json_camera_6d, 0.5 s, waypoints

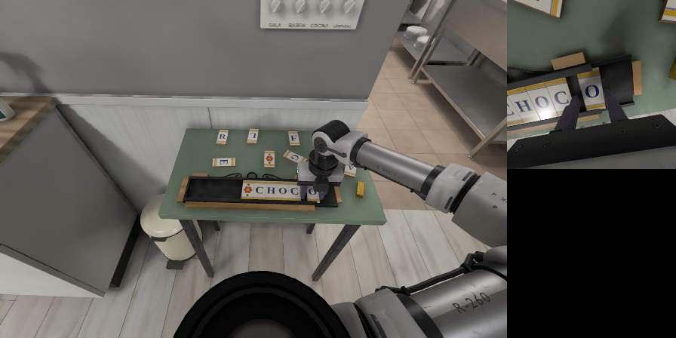R 172 75 685, 1 64 77, 100 2 -3, 44. Camera 593, 0 -64 -77
{"arm": {"position": [0.172, 0.075, 0.685], "rotation": [0.037, -0.769, 0.638, 0.999, 0.025, -0.028], "gripper": 0.044}}

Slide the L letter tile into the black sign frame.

{"arm": {"position": [0.170, 0.072, 0.680], "rotation": [0.036, -0.770, 0.637, 0.999, 0.025, -0.026], "gripper": 0.040}}
